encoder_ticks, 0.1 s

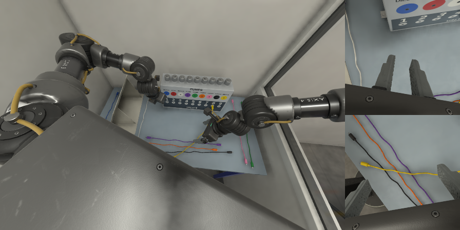R joints 96 10 -123 119 -33 -17 -77, 391 15 1058, 3 44 -90, 100 -7 0, 110. L joints 81 51 -102 126 -71 -36 -19, 471 311 1049, 38 1 -93, 0 -100 -1, 25. Torso joints 930. Base. Head 28 58. Camera 110 34 1611, 46 25 -85, 47 -88 0
3138,2164,649,3407,1671,1857,1168,110,2975,2628,893,3477,1237,1636,1827,25,930,0,0,2048,2367,2711

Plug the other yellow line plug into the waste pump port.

3070,2119,627,3343,1709,1910,972,110,2981,2644,895,3480,1231,1662,1817,25,930,0,0,2048,2367,2710
